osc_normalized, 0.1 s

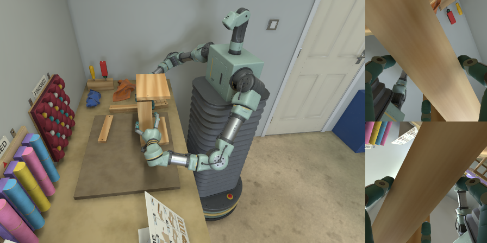R 459 -158 185, 20 98 0, -98 20 -3, 107, tips 0 -63 146, 53 31 147, -53 31 147. L 493 62 186, -12 -99 0, 99 -12 3, 108, tips 0 62 146, 54 -31 147, -53 -31 147. Base. Camera 649 919 900, -29 -72 -63, -94 32 6

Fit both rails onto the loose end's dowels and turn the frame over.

[-0.014, -0.061, 0.000, 0.000, 0.000, 0.000, -0.49, 0.000, 0.000, 0.000, 0.000, 0.000, 0.000, 0.000, 0.000, 0.000, 0.013, 0.060, 0.000, 0.000, 0.000, 0.000, -0.49, 0.000, 0.000, 0.000, 0.000, 0.000, 0.000, 0.000, 0.000, 0.000, 0.000, 0.000, 0.000]
